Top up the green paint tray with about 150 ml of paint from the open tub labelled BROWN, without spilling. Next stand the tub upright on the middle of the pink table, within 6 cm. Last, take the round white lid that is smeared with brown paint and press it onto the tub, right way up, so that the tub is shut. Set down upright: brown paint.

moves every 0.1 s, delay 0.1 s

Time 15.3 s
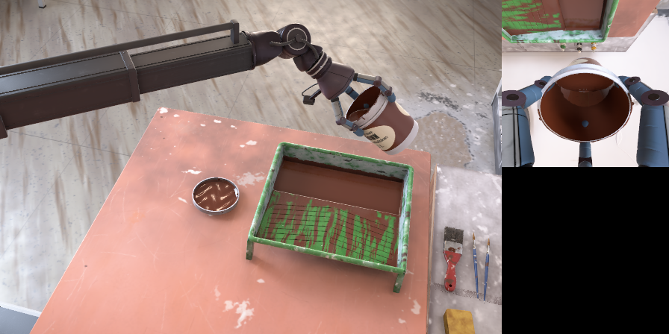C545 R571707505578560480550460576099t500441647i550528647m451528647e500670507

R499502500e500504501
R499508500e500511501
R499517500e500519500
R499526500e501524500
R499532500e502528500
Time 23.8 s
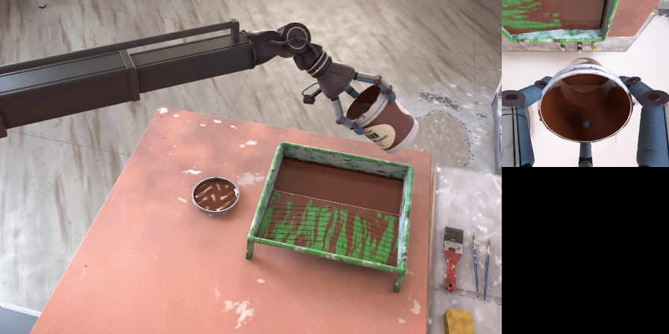C545 R571706505578559480550460576099t500442646i550529647m451529647e500669507

R495505494501500504500
R489511487502499507500
R477517473503499511500
R467518461504499512500
R460518452503499513500
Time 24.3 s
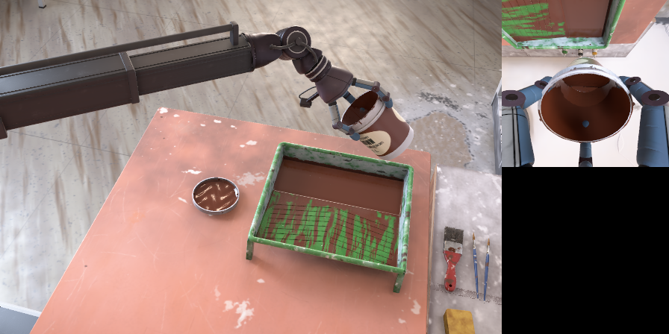C545 R568709501574565482553462576099t500442646i550529647m451529647e499669503

R457516450503499512500
R457515449503499512500
R456513449503499511500
R456512448503499510500
R455511449502499509500
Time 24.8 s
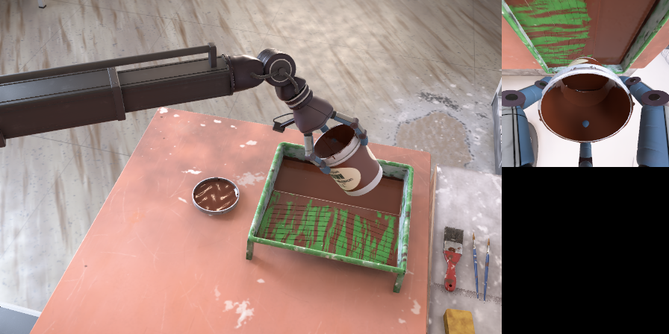C545 R551717480561578486558469575099t500442646i550529647m451529647e489669482

R456511449502499509500
R456510449502499509500
R456510449502499509500
R456509449502499509500
R455508448502499509500
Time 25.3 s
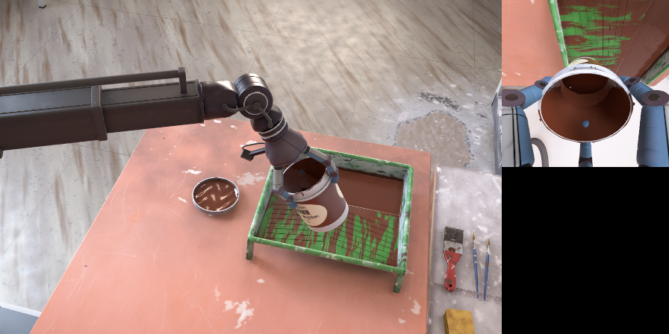C545 R532722458549586490560474575099t500442646i550529647m451529647e477669460

R456508448502499509500
R455508448502499510500
R456508449502499510500
R456507448502499511500
R456507448502499511500
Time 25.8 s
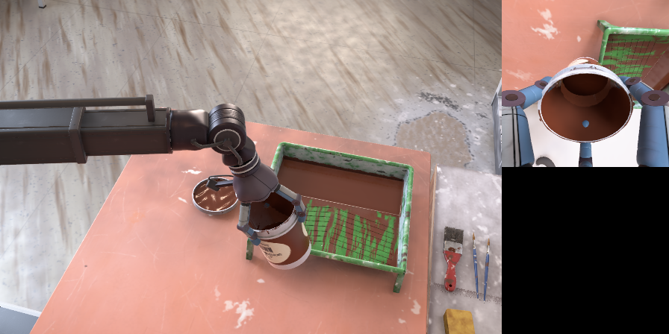C545 R513726436537593493562481576099t500442646i550529647m451529647e466669439

R456507448502499512500
R457507450502499513500
R464506457503498516500
R473505468503498518500
R486504481503498517500
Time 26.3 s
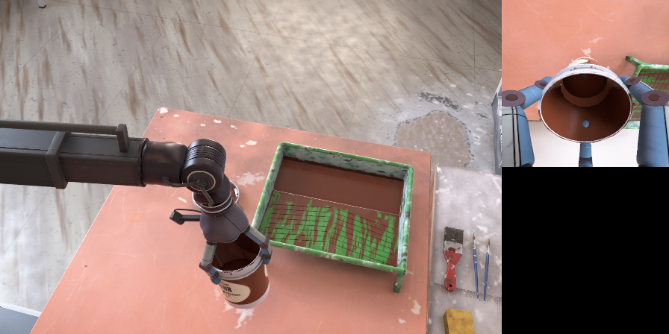C545 R495729414519598497564490576099t500442646i550529647m451529647e458669418

R495502492502499514500t500534495m545476486
R500501498501500509500
hold
R500500500
hold
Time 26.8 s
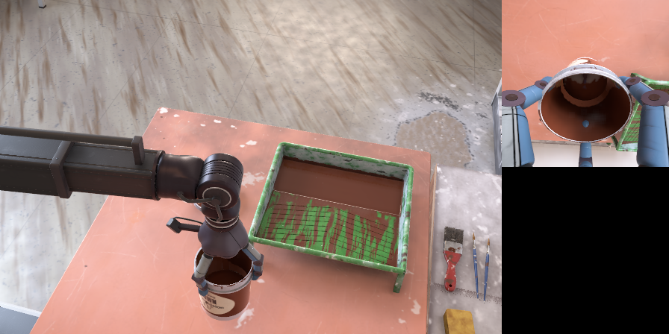C545 R491730410501600500563500577099t500442646i550529647m451529647e466669412

hold
hold
hold
hold
R500503500e501504499
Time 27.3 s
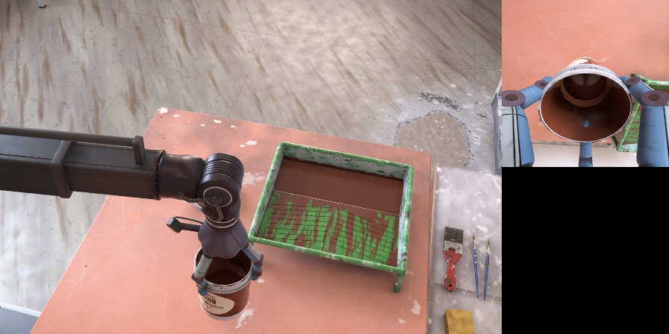C545 R491730410501600500564500577099t500442646i550529647m451529647e466669413

R500510500e501511499
R500519500e501519499
R500528500e501525499
R500534500e501528499
R499534500e501529499
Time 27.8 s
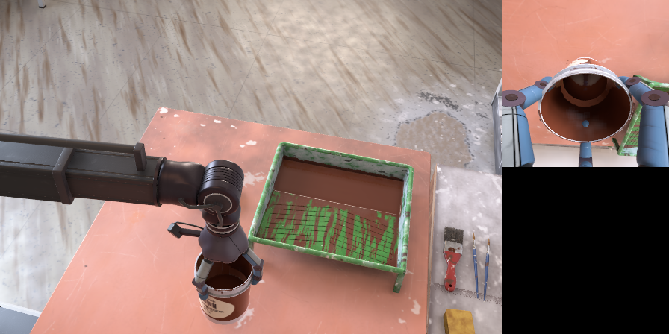C545 R491737410501600500564500577099t500442646i550529647m451529647e466676413

R499533500e501528499
R499532500e501528499
R500527500e501528499
R500518500e501520499
Re501510499
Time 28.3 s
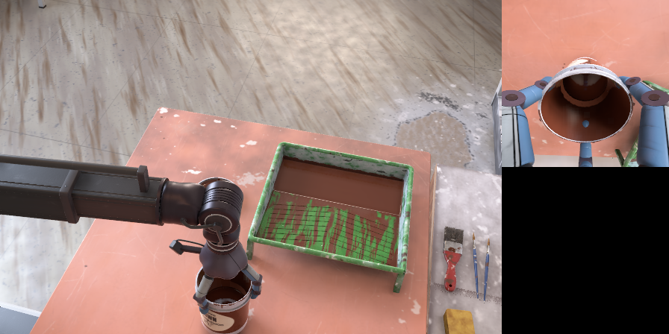C545 R491748410501600500564500577099t500442646i550529647m451529647e466686413

R500501500
R501500500500500501500i455473486
hold
hold
hold
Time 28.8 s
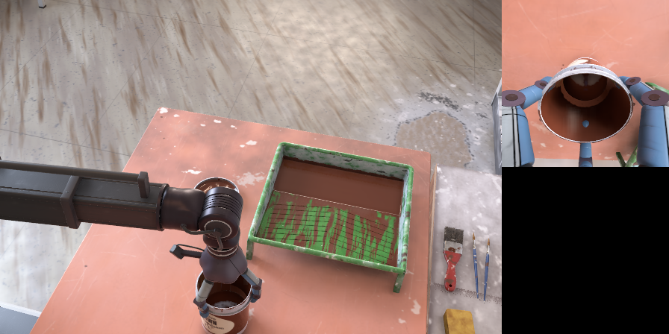C545 R491750410501600500564499577099t500442646i550529647m451529647e466688412

hold
R500502500t500528497i460476489m540480489
Rt500515501i475485498m526487498
Rt500489500i503502502m496503502
Rt500462491i533520492m465520492
